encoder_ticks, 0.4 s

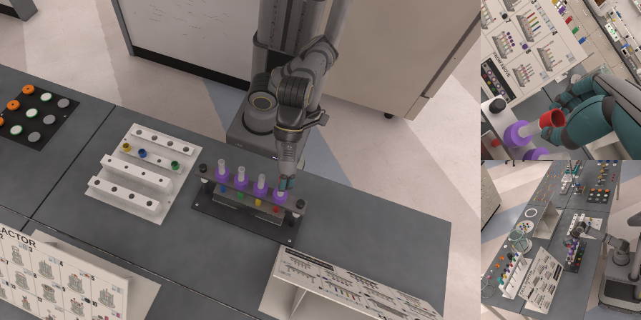R joints 79 -36 65 82 46 74 -19, 447 177 268, 2 -1 -100, 97 26 2, 19, tips 13 22 104, 21 54 105, 6 54 105. Torso joints 377. Base. Camera 830 205 990, -47 -17 -86, -38 93 2
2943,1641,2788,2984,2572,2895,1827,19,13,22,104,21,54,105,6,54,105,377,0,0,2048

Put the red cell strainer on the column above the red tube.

2926,1634,2783,3016,2575,2875,1819,4,13,30,103,20,51,104,5,50,103,377,0,0,2048
